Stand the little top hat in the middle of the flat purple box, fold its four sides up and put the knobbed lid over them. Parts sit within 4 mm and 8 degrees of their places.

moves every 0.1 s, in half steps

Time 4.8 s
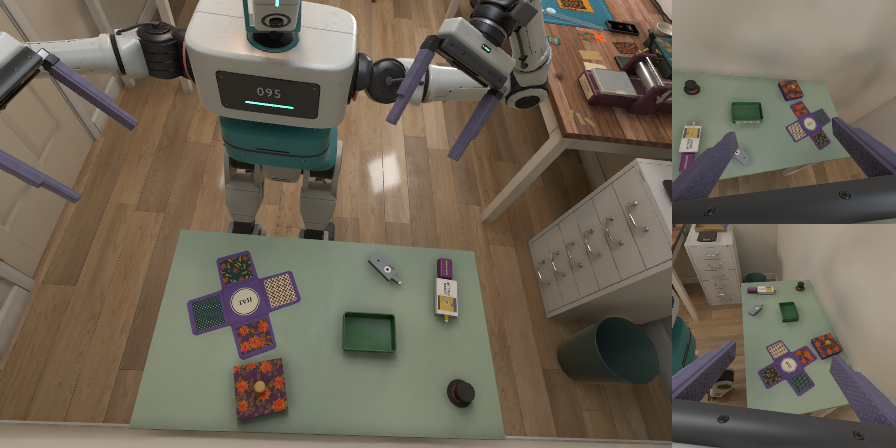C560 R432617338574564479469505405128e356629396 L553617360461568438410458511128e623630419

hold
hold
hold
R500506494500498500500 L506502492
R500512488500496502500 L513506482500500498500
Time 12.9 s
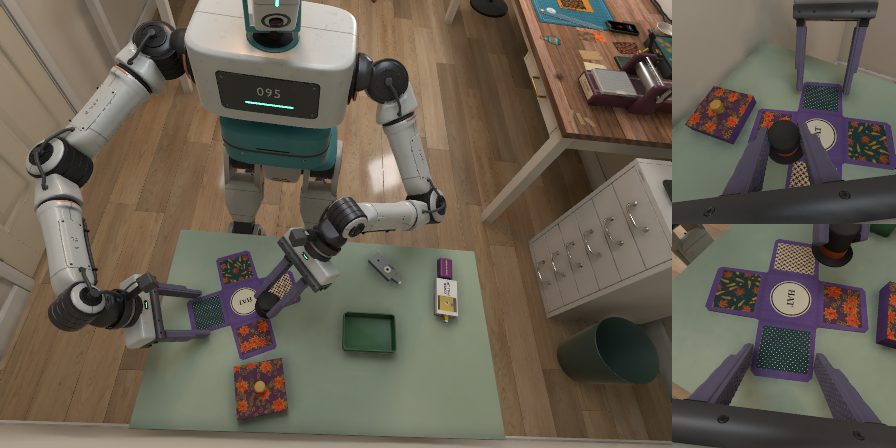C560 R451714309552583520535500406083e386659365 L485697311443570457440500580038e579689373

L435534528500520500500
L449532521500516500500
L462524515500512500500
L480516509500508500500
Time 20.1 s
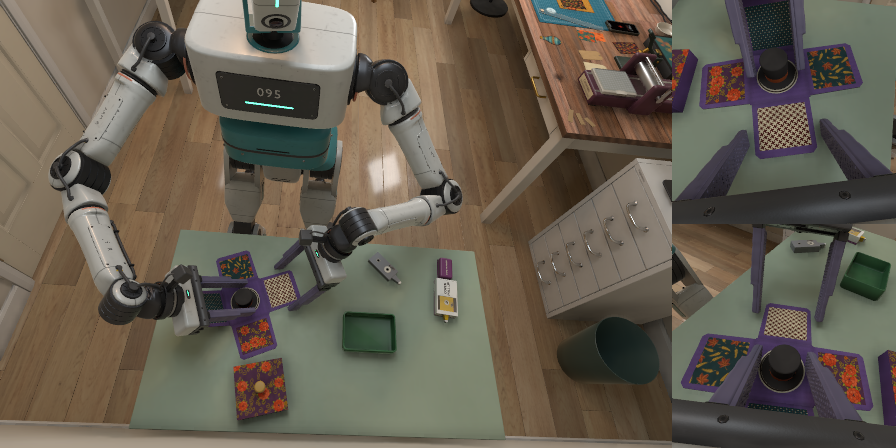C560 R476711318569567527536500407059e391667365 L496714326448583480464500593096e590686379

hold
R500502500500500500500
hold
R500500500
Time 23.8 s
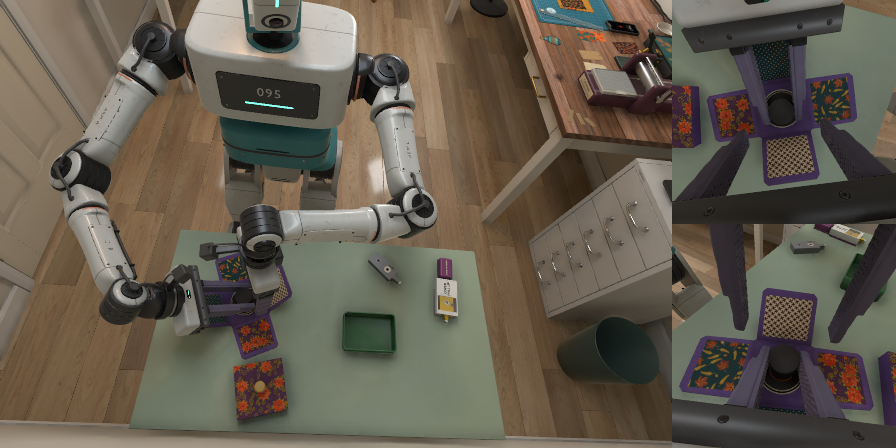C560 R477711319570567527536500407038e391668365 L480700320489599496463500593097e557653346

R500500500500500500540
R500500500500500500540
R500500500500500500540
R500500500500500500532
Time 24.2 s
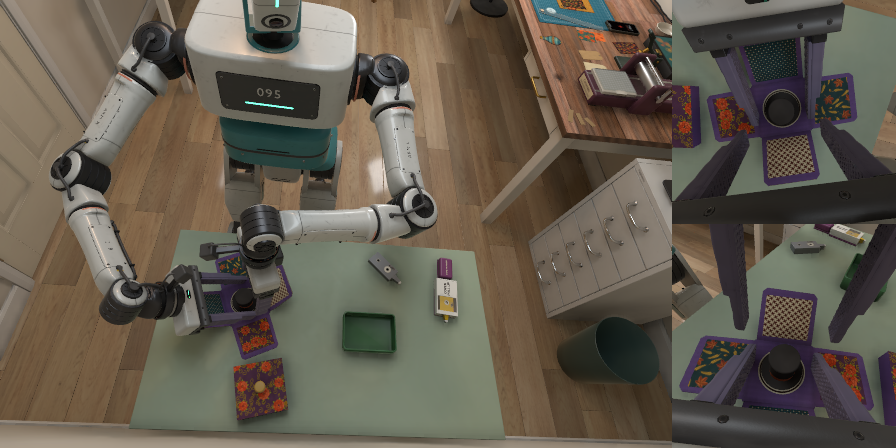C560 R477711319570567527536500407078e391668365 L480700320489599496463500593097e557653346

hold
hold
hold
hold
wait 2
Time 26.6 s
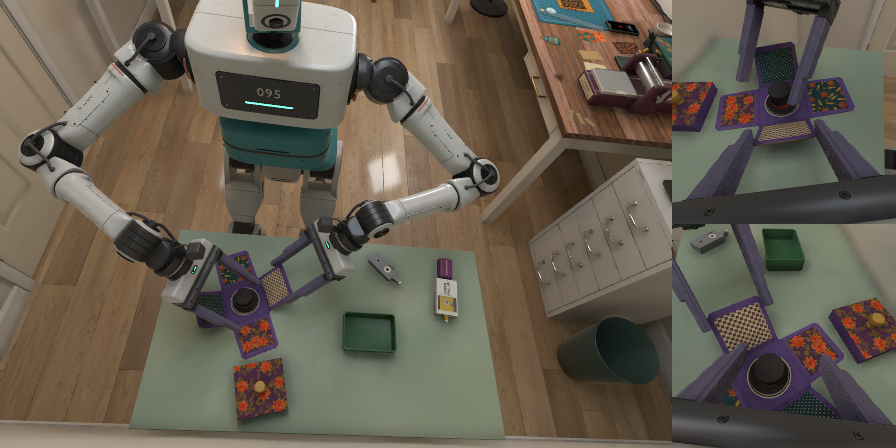C560 R477706312564574479468500405097e376664374 L494705326432567471462500592082e605669382

R509500474504536506500
R511502470506536506500
R511502470506538508500 L500500498500500500497
R513504470506538508500
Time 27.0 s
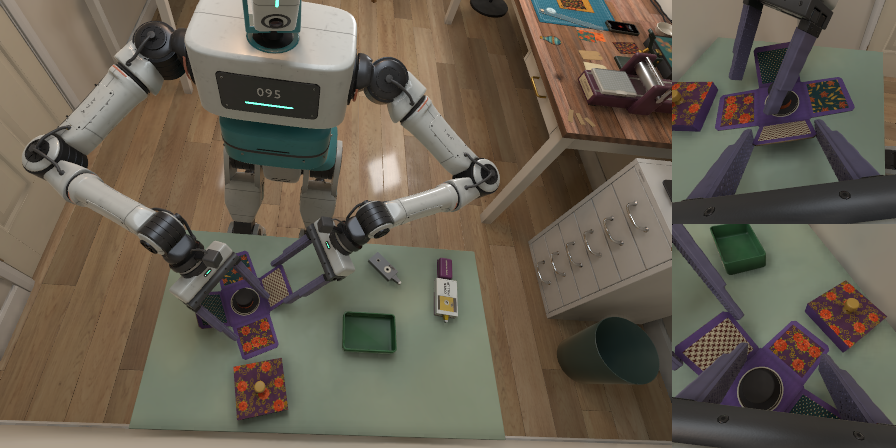C560 R480706306552578465444501417097e380662370 L494705326432567471462500592082e605669382

R513502470506536506500 L500500500
R511502470504536506500
R511504470504538508500e545490469 L498498502498500500500
R511508470504538506500 L500498502496500500500
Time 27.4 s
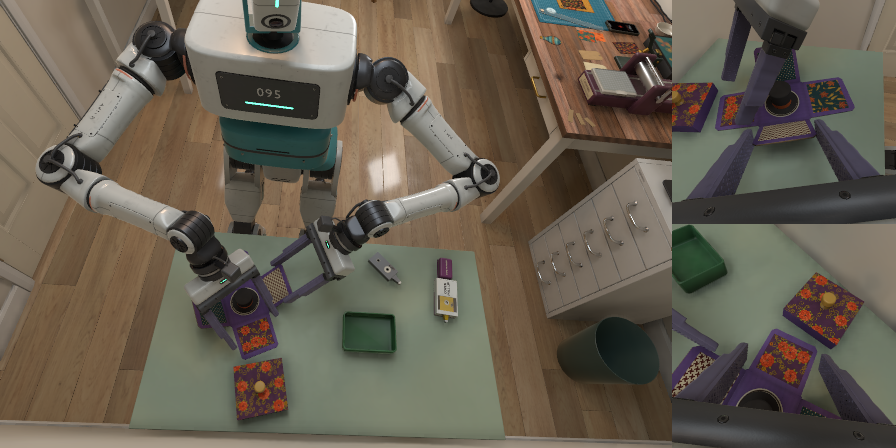C560 R483707299537582456423501436097e390661363 L494704326432567471462501592082e605669382

R511510468504536504500 L500498502496500498500
R511516468502536504500 L500500502496500498500
R511522470500532502500
R507524480500522500500 L500500500
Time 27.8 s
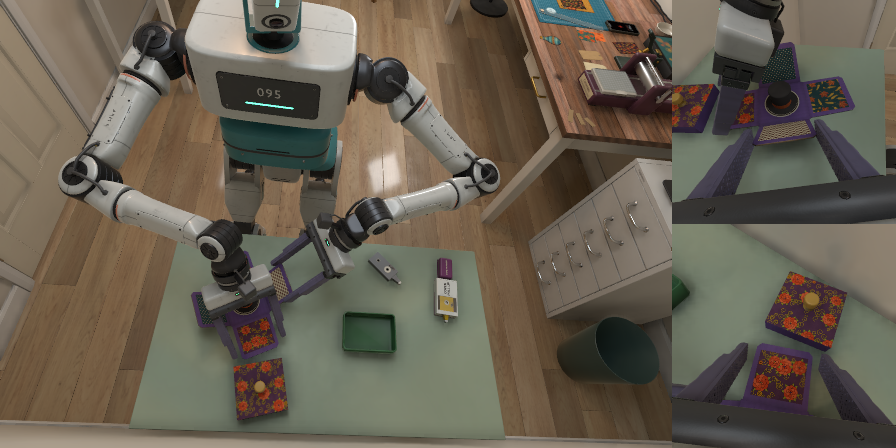C560 R485711292524583449410500457097e401662359 L494704326432567469462504592082e605669382

R504522488500514500500
R502516494
R500510498500502500500
hold
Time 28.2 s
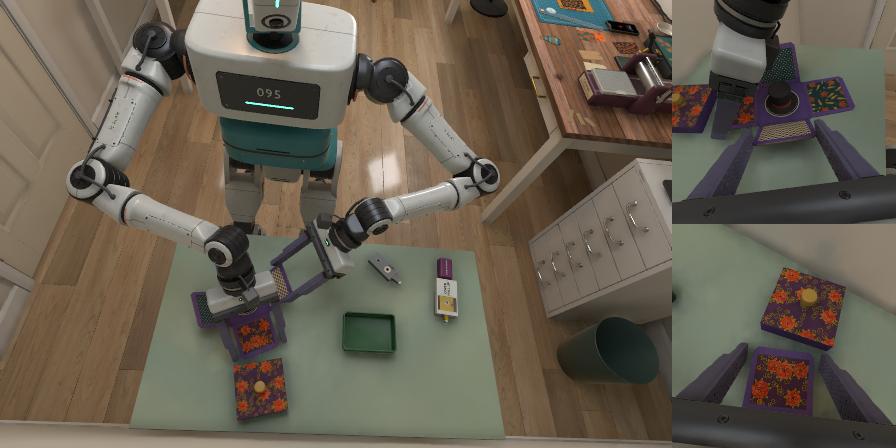C560 R485714291521583448408500462097e403664358 L494704326432567469462504592082e605669382

hold
R500500500500500500484
hold
hold
hold
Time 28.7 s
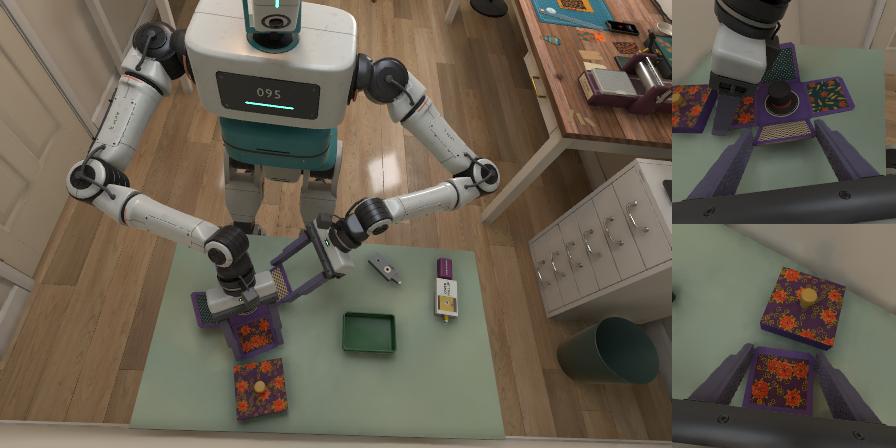C560 R485714291521583448408500462083e403664358 L494704326432567469462504592082e605669382

hold
hold
R500500500494500498500
R500498500490500496500 L500500500502500502500
R498494500482500493500 L500502498504500502500
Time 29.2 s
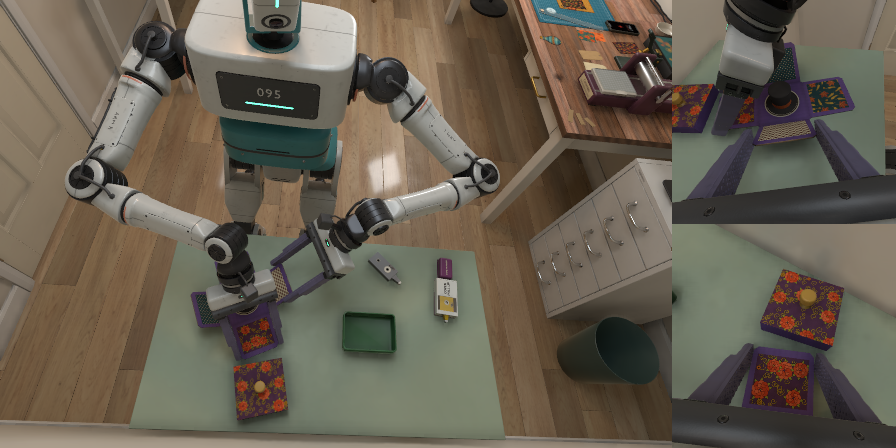C560 R485714291523580444408500462083e402665359 L494704326432566470462502592082e605669382

R500488502474500489500 L502502498504500502500
R498484504472500489500 L500502500504500500500
R498480504470500489500
R498478506474498489500
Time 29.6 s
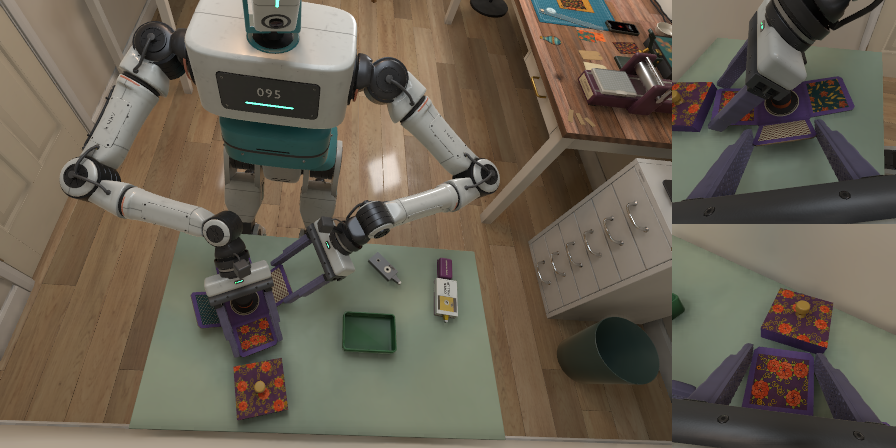C560 R485710292529563428407499462083e395670364 L494705326431567472462500592082e605669382

R498476510480498491500
R496474512488498494500
R496474514
R495476518
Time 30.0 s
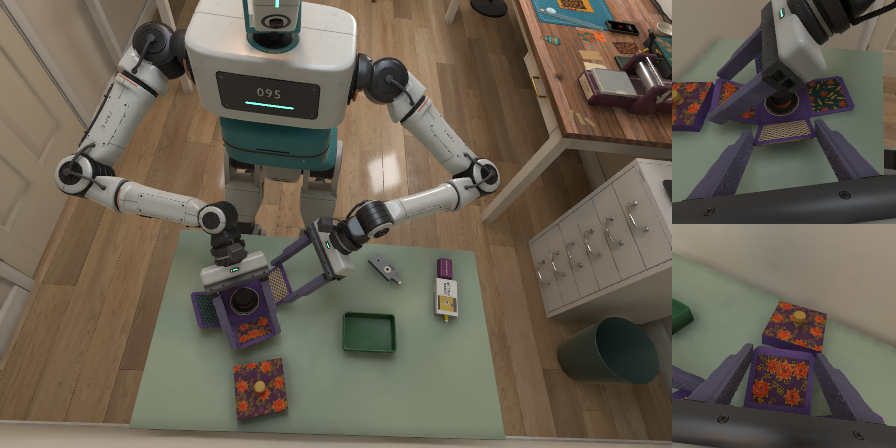C560 R484705294532556424408500462083e391672368 L494705326432567471462500592082e605669382

R493480520504500502500
R493482522506500502500e490480496
R491484524506500502500
R491488526506500502500
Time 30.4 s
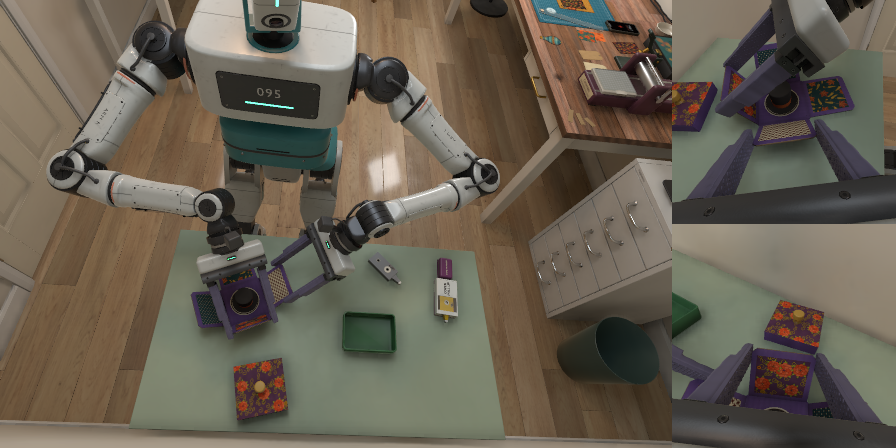C560 R482701299531559426408500462083e389669367 L494705326432567471462500592082e605669382

R489492526506500502500
R489494526506500502500
R489496528508500502500
R489500528508500502500
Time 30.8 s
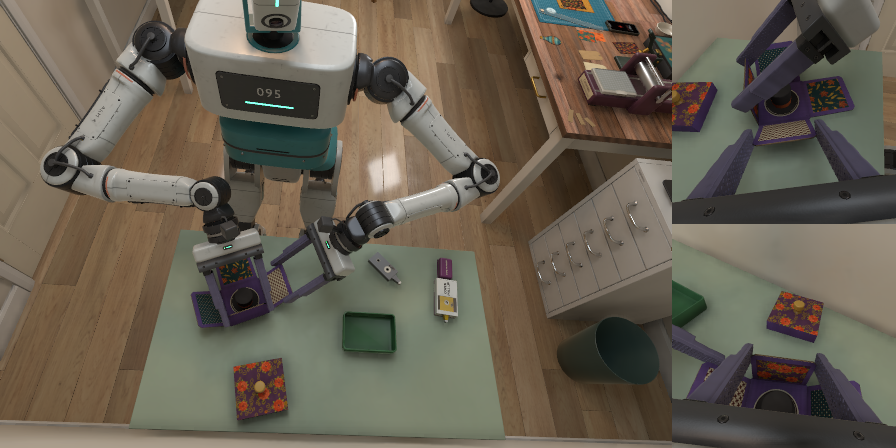C560 R479700305530564429408500462083e386667368 L494705326431567472462500592082e605669382

R491502528506500502500
R491506524506500502500
R493506522506500502500
R494504514
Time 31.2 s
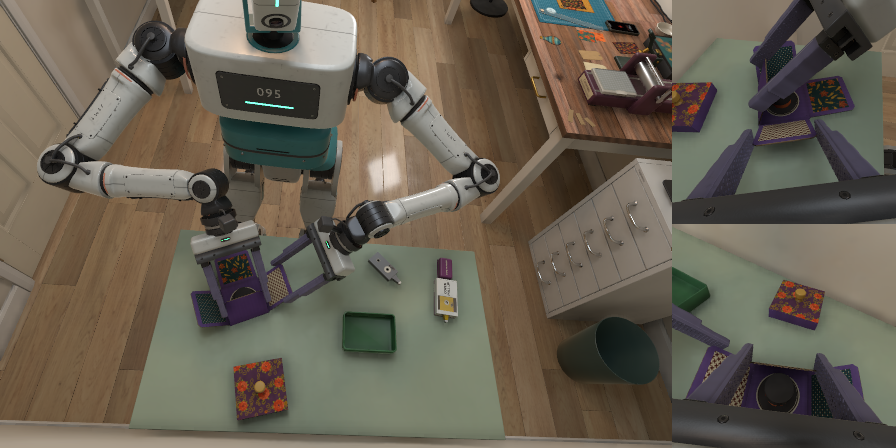C560 R477701310528567431408500462083e385667369 L494704326431567472462500593082e605669382

R498502506502500500514
hold
hold
hold
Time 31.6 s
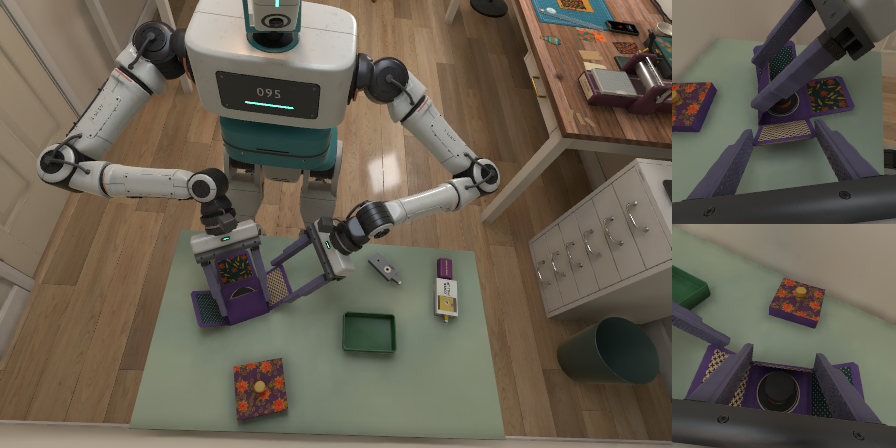C560 R477701310528567431408500461088e385667369 L494705326431567472462500593082e605669382

hold
L500500500
hold
hold
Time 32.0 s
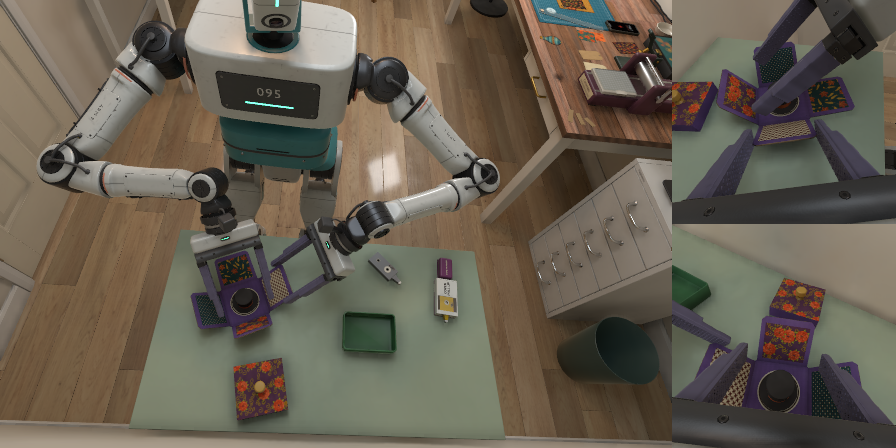C560 R477701311529567432408500461097e385667369 L494705326432567471462500592082e605669382

hold
hold
R494502512504500502500 L500500500502500502500
R489504526512500506500
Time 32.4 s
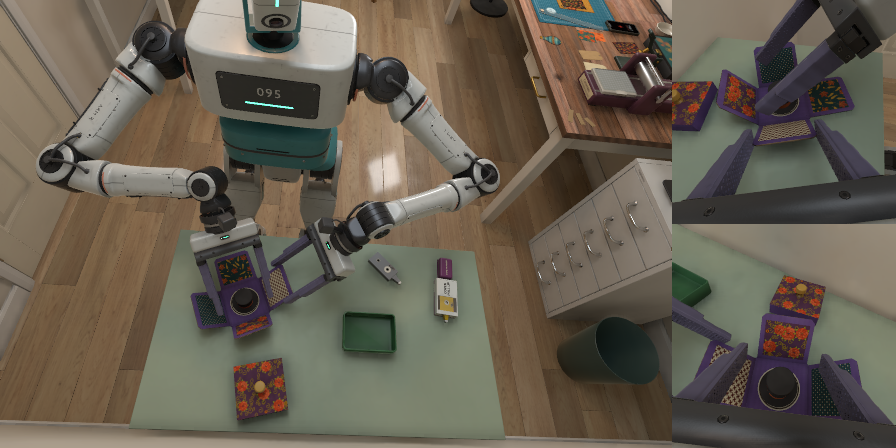C560 R476701312528569433408500462097e384667369 L494705326431567472462499592082e605669382

R481506543520500509500 L500498498502500502500
R478510559528500511500e496476492 L500498498504500502500
R472514569530500511500e496474494 L500498498
R470518573528500511500e492486500 L500498500502500500500
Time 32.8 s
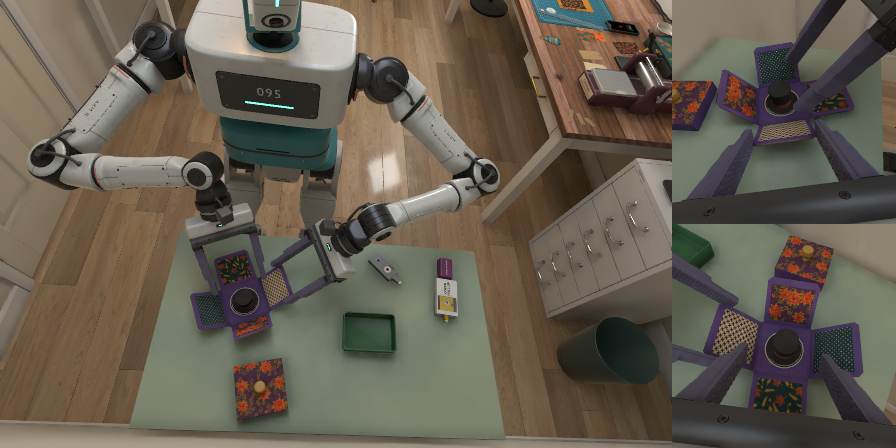C560 R471704325522583448408500461097e383663368 L494704325430567473462497592082e605669382

R470528569522500509500 L500500500502500500500
R474538565514500506500
R479542551
R485538532
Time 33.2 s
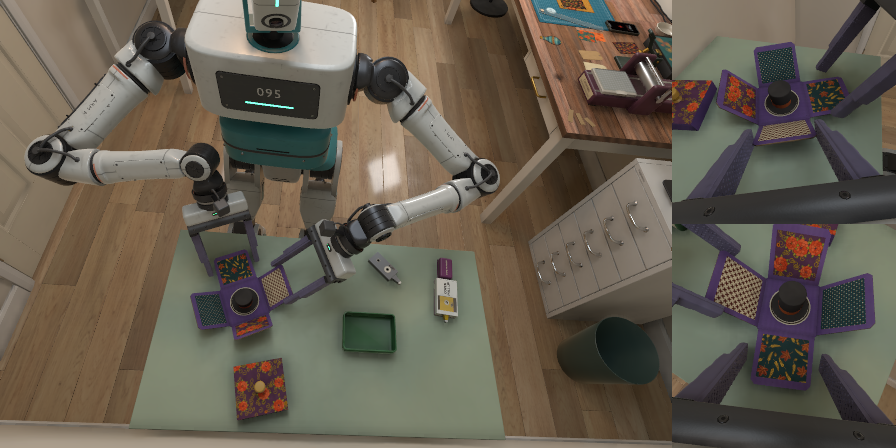C560 R465711338519587455408500461097e379665372 L494704325430567474462496592082e605669382

R494526516
R500514504
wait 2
R500500500500500500483
hold
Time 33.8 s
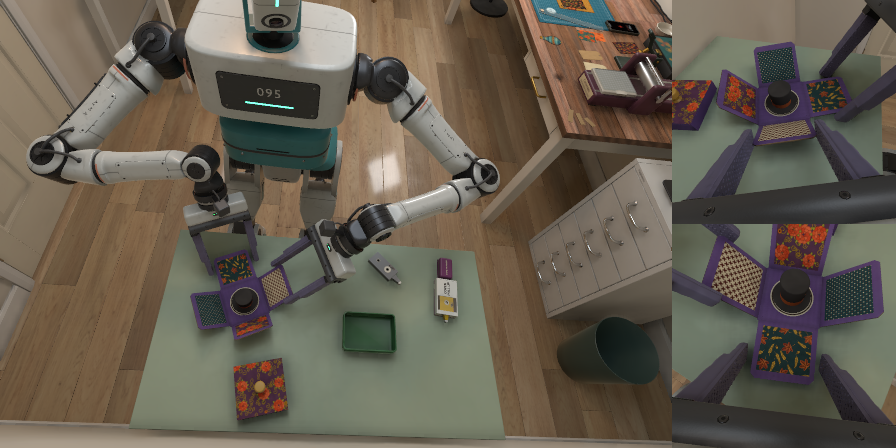C560 R465714339519588455408500461097e378667373 L494704325430567474462496592082e605669382

hold
hold
hold
hold
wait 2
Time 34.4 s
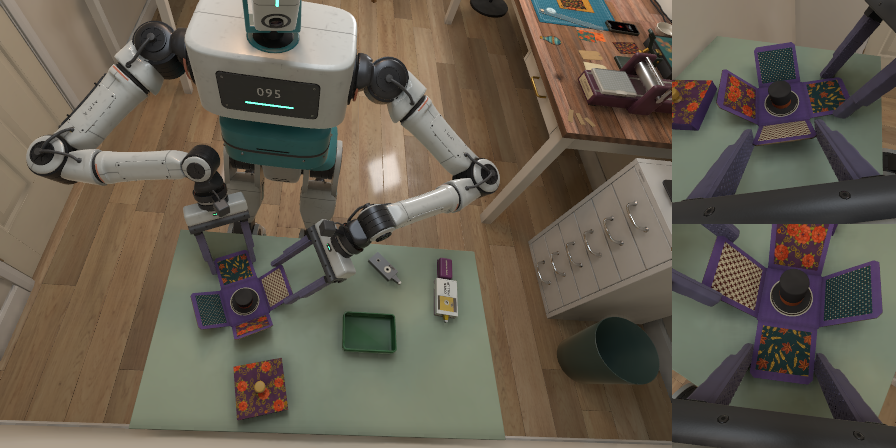C560 R465714339519588455408500462083e378667373 L494704325430567474462496592082e605669382

R500500500506500502500 L500500500498500500500
R500502500512500506500
R500498498518500507500 L500502502496500498500
R500492498524500509500 L500502502496500498500
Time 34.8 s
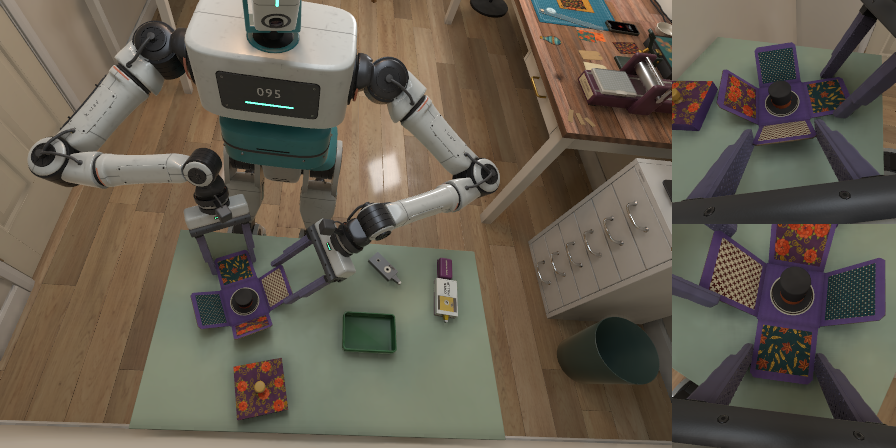C560 R465714339515592463408500461083e381665371 L494704325431567472461499592082e605669382

R500488498528500511500
R502486496530500513500
R502482494526500511500
R504480492520502507500
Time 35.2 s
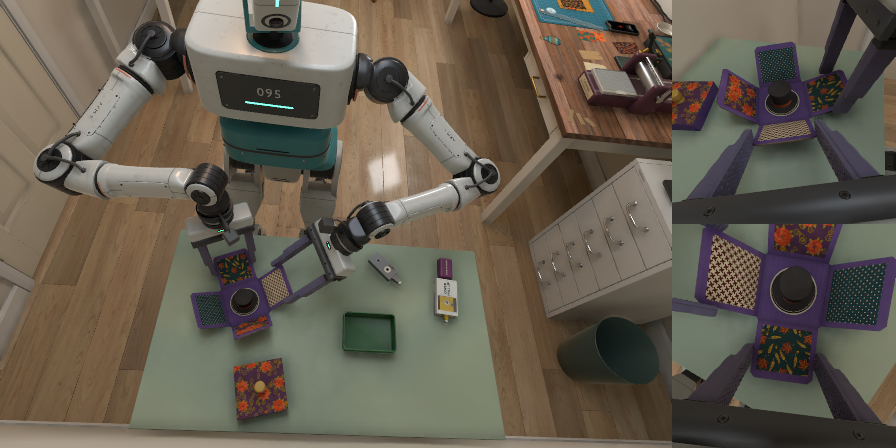C560 R465711338506599484408500461083e389661364 L494705325431567471461500592082e605669382

R506478490510502504500
R508476486
R507476482
R509476478e504472490
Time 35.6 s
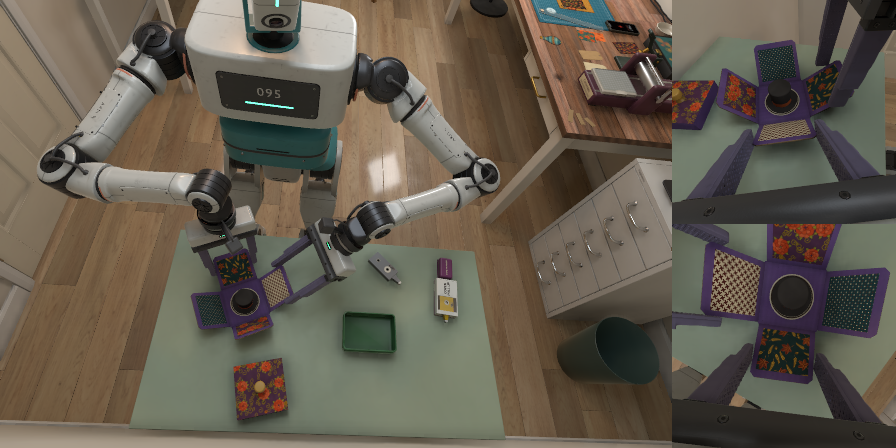C560 R466706336504599489408500462083e393658361 L494705325432567471461500592082e605669382

R509480476e506460488
R509484476e508470490
R509488474 L496500504500502500500
R511490472 L498500502
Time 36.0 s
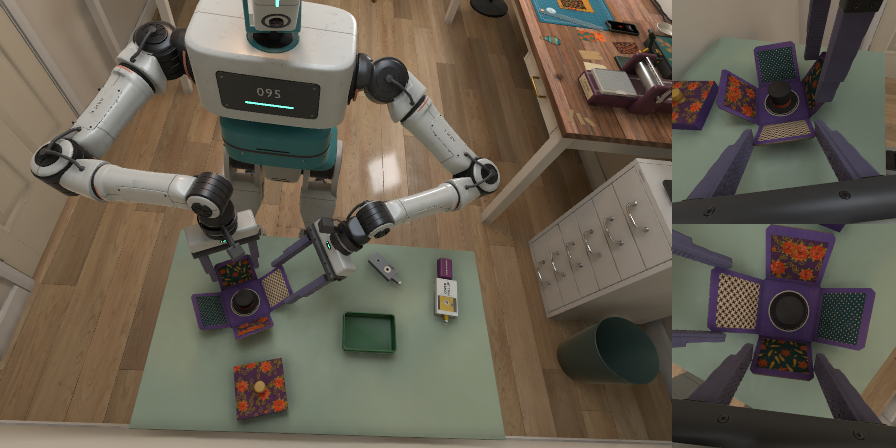C560 R468702330504599489408500462083e395651358 L494705325432567471461500592082e605669382

R511494472 L498500502
R511498474
R509500482
R506502490500500500514
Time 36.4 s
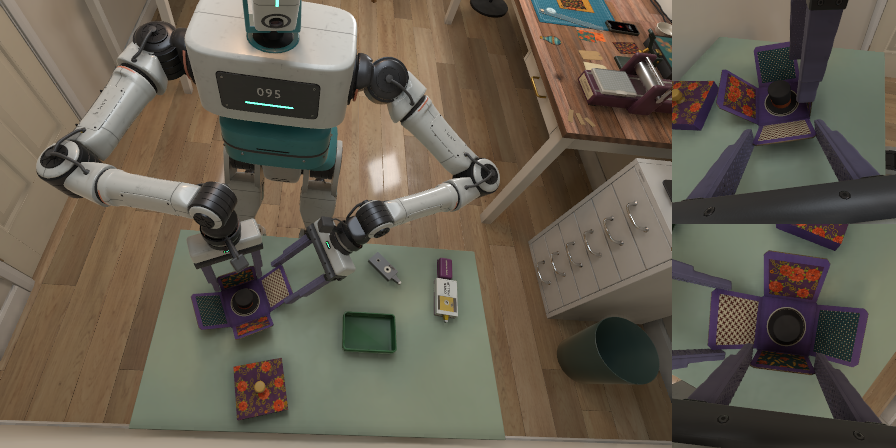C560 R471701325504599489408500462083e398650357 L494705326432567471461500592082e605669382

hold
R500502498
hold
hold
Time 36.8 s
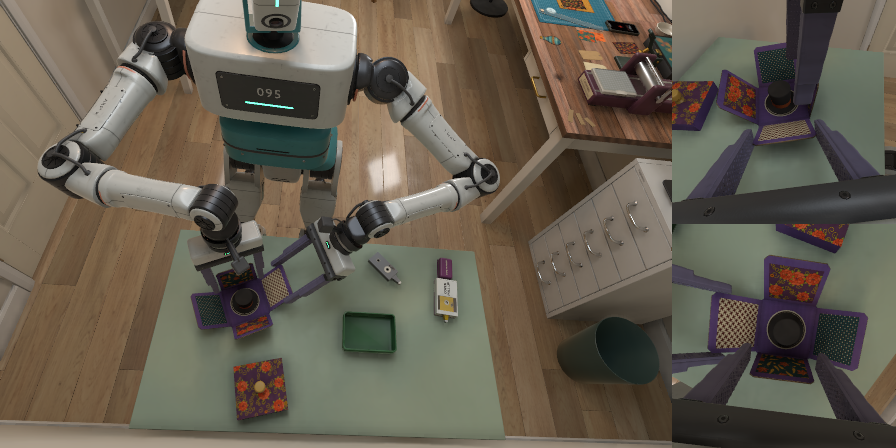C560 R471701324504599489408500462097e399650356 L494705326432567471461500592082e605669382

hold
hold
hold
hold
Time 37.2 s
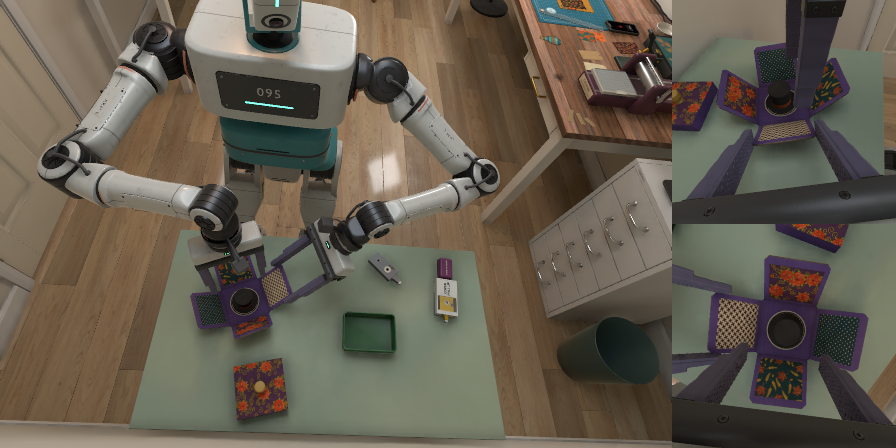C560 R471702325504599489408500462097e399650356 L494705326431567471461500592082e605669382

R498496500494494496500
R496494502490486492500
R496492502486480488500
R496490502482476485500
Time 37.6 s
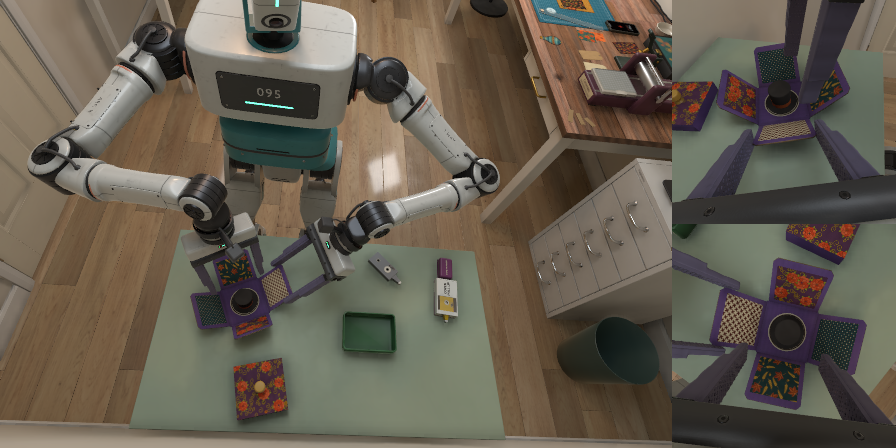C560 R470700325513597481413502451097e393651359 L494705326431567471461500592082e605669382

R494490502480474485500
R494488502480474485500
R496488504480474483500
R494488504480472483500
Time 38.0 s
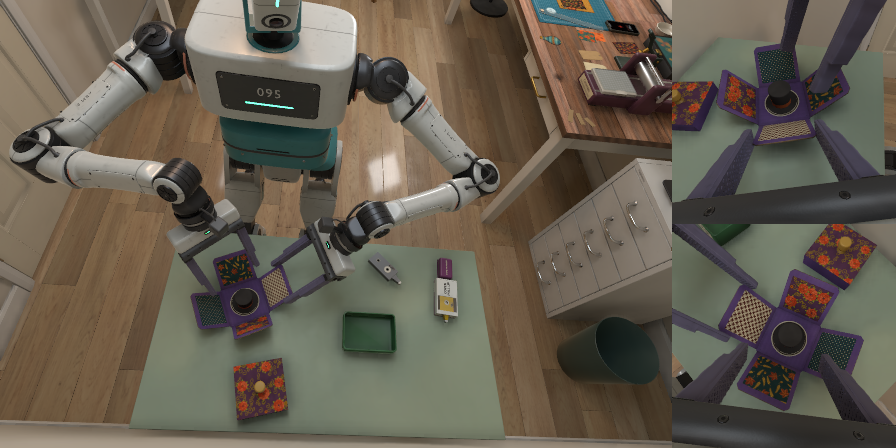C560 R469698326530591471425503434097e381654366 L494705326431567471461500592082e605669382

R494488504480472485500
R494488504480474485504
R496490504482472485500
R496492504486470484508
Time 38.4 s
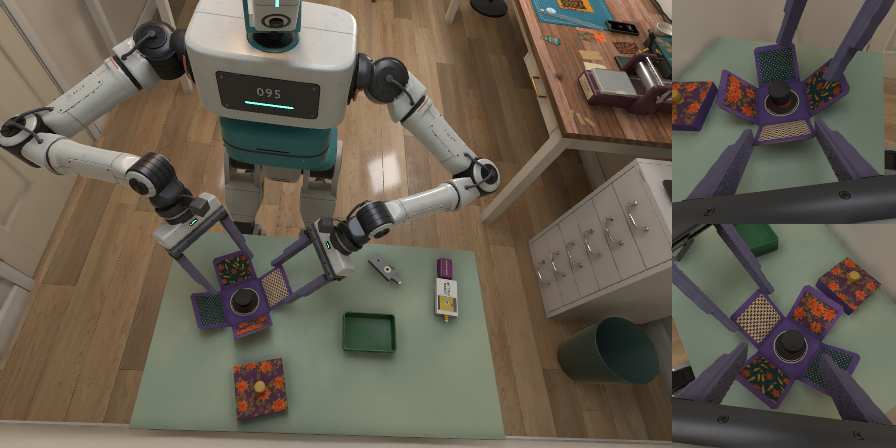C560 R468695327547582466441501419097e370657377 L494705326431567471461500592082e605669382

R496494500490468484500
R498498498492468486512
R498498498494466486500
R496498500494464486503
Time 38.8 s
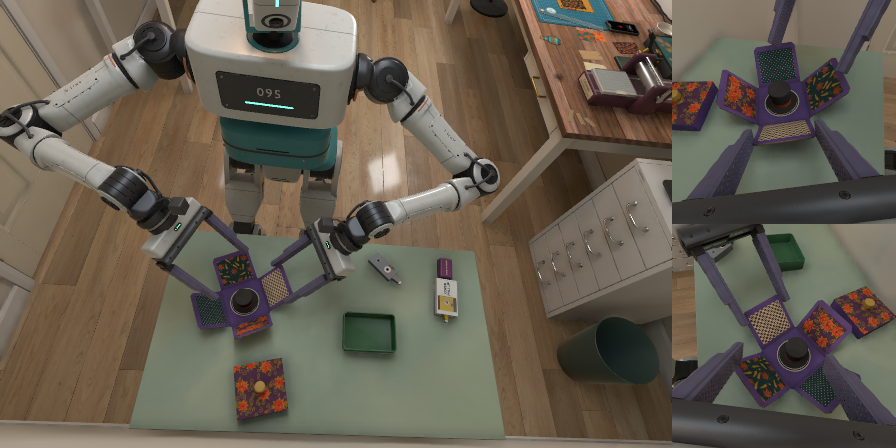C560 R467694326563574476463501407112e365659384 L494705326431567471461500592082e605669382

R494498500494466486500
R496498502494466486504
R496500502492464486500
R496500502492464486504
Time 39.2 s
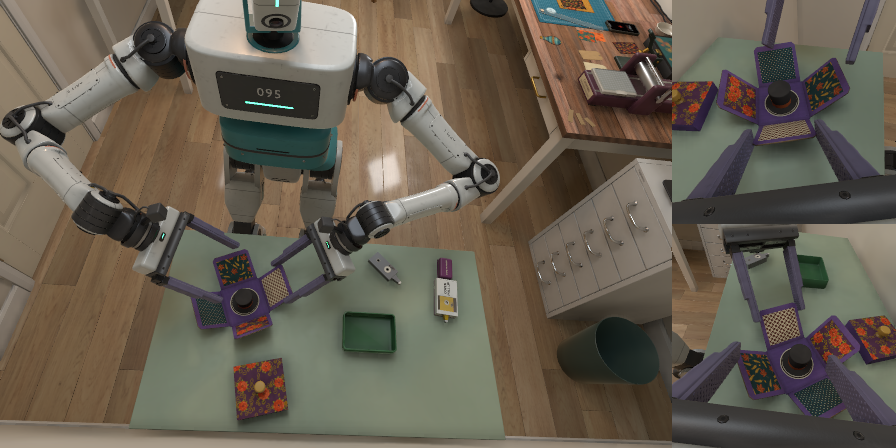C560 R466694327575565491489499401120e364662387 L494705326431567471461500592082e605669382

R496498502494466486500
R494498502494466488504
R494498500492466488500
R494500502492466486504
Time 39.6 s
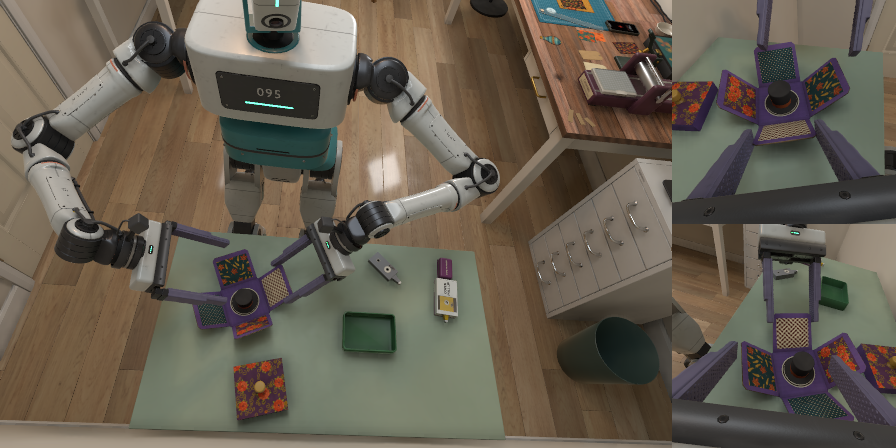C560 R465693327582557508514493401128e368666384 L494705326431567471461500592082e605669382

R492500502494466486500
R492500502494466488500
R494508502494472490500
R498520502496478492500
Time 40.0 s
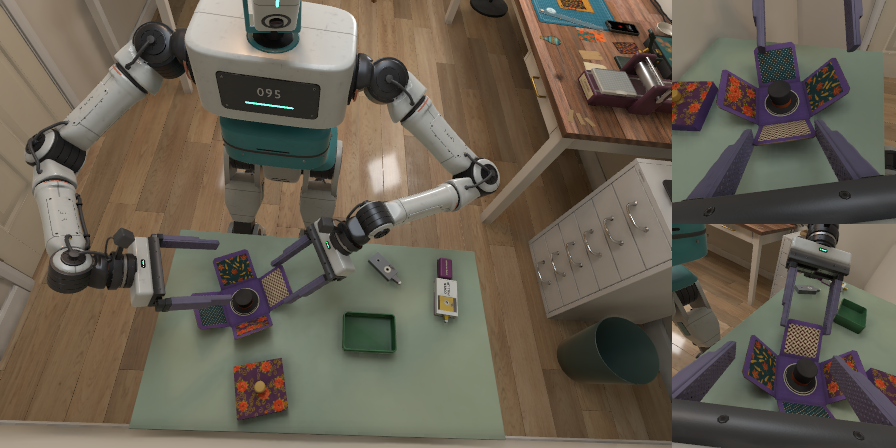C560 R463695327583550525536487407128e374669378 L494705326431567471461500592082e605669382

R502530502498488496500
R506534500
R508520490
R509502480
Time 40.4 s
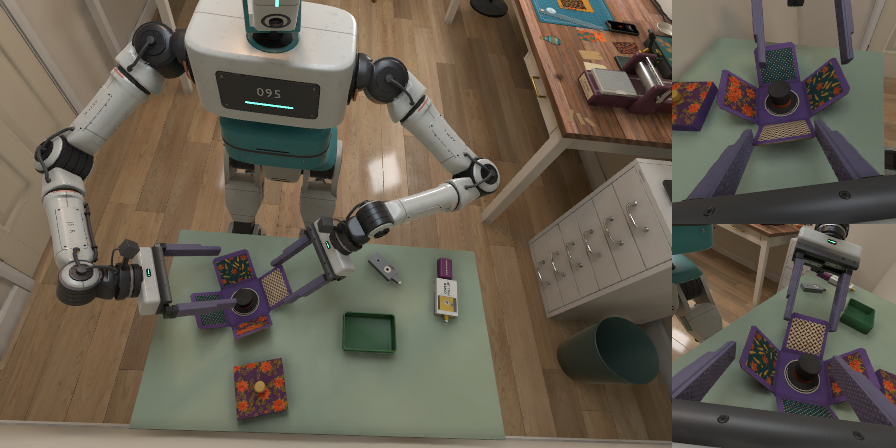C560 R465699326583549527539486409128e378671376 L494705326432567471461500592082e605669382

R509490474
R511484472
R515486464
R517492460
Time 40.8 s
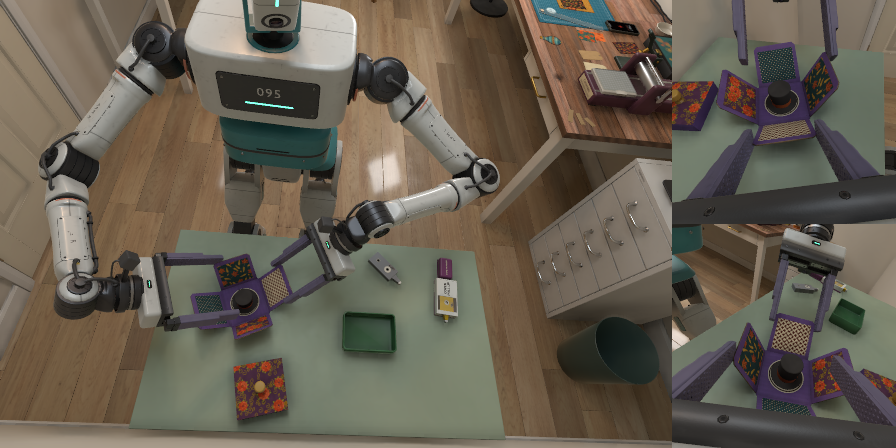C560 R468697319582550528539486409128e383669371 L494705326432567471461500592082e605669382

R519496455
R519498451
R519500455500500500500
R515504464502500502497
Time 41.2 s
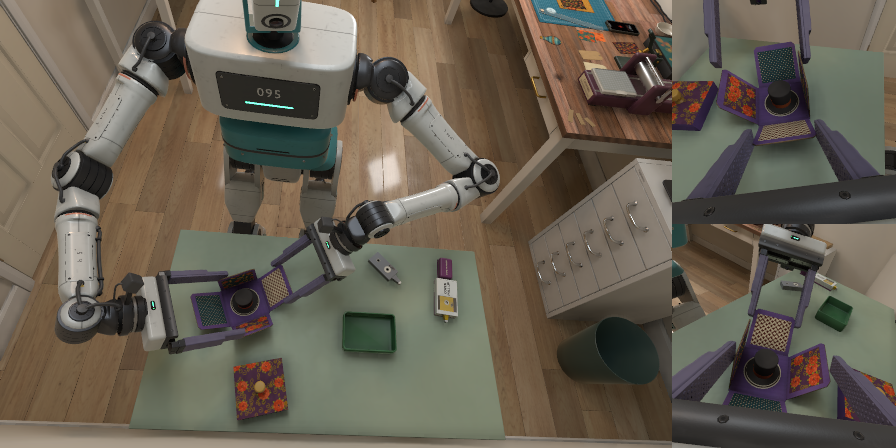C560 R472696310582549529539487409128e393666363 L494705326432567471461500592082e605669382

R509514478510502506500
R504522492518502507500
R500518502516500508490
R496510508510500506485
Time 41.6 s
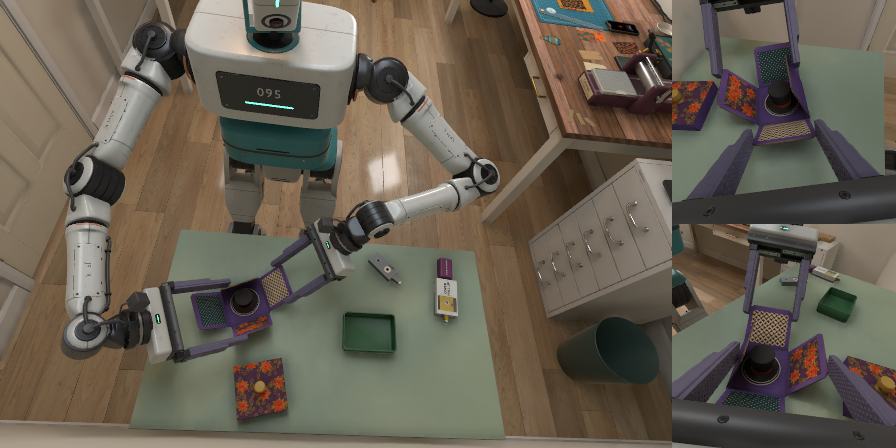C560 R472700308580550534539499408111e402663359 L494705326432567471461500592082e605669382

R492504514
R492502516500500500492
R493500518
R493498518500500500493
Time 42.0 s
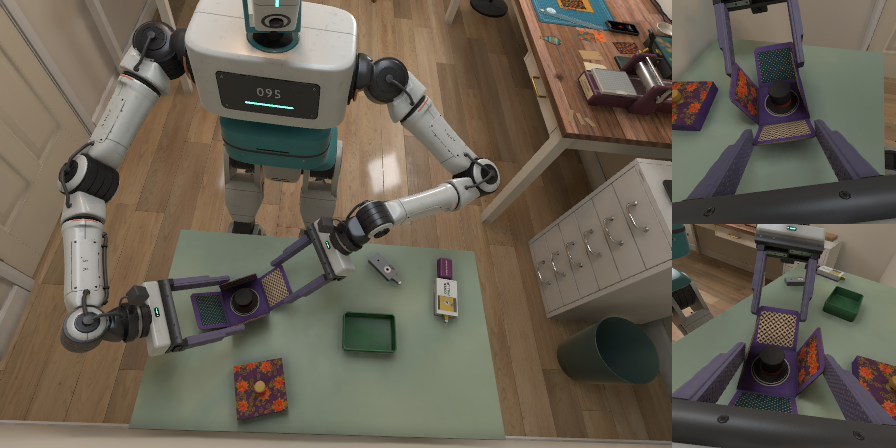C560 R471700312580550534539500408097e397665361 L494705326432567471461500592082e605669382

R492498516
R494498516
R494504512
R496512510
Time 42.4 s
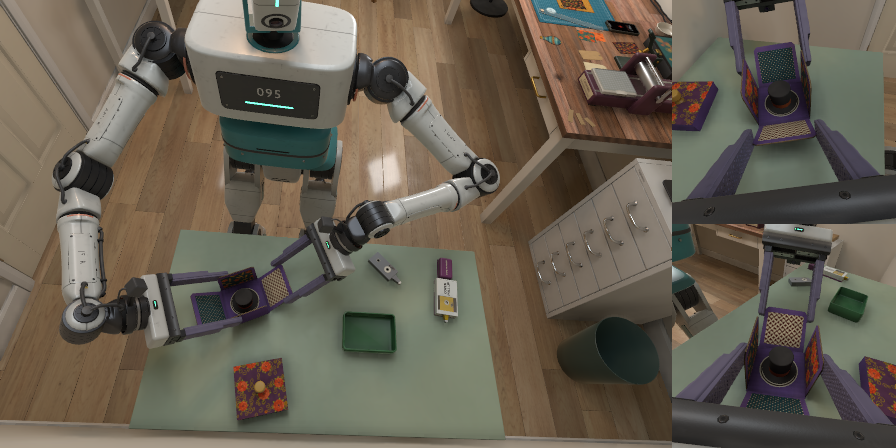C560 R469700315580550534539500408097e393667364 L494705326431567471461500592082e605669382

R498522504
R500530502
R500532500
R500528500
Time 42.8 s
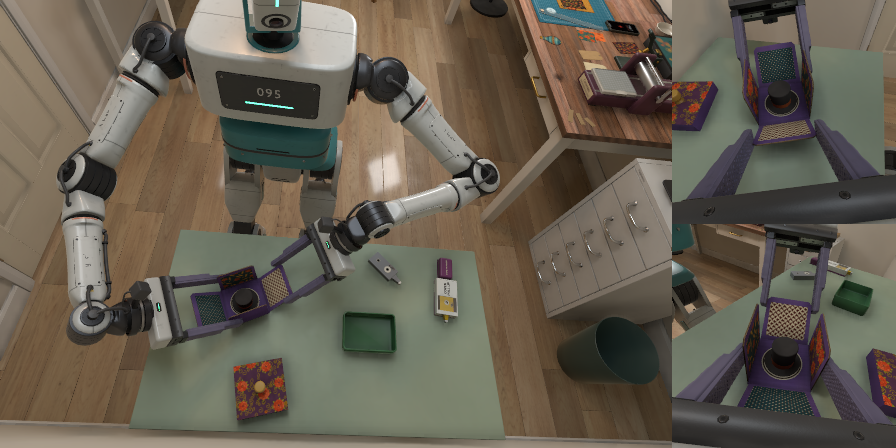C560 R469706315580550534539500408097e394669364 L494705326431567471461500592082e605669382

R500520500
R500512500
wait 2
R500500500500500500497
R500500500500500500496
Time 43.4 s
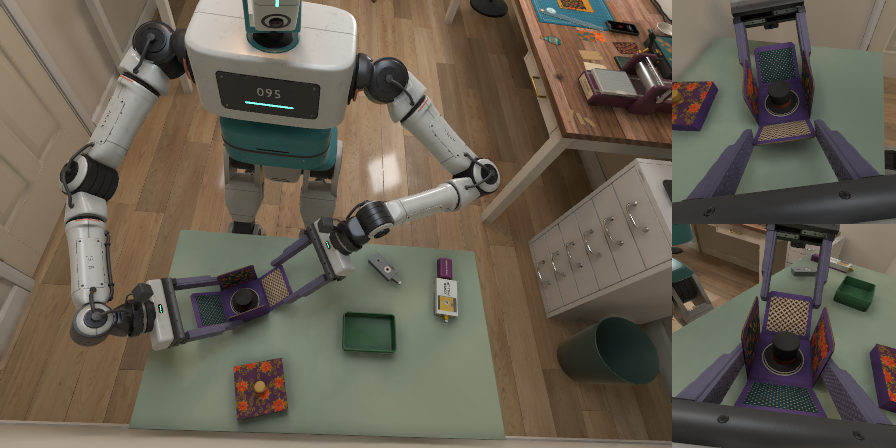C560 R469709315580550534539500408097e394670364 L494705326432567471461500592082e605669382

R500500500500500500490
hold
R500500500500500500510
R500500500500500500509
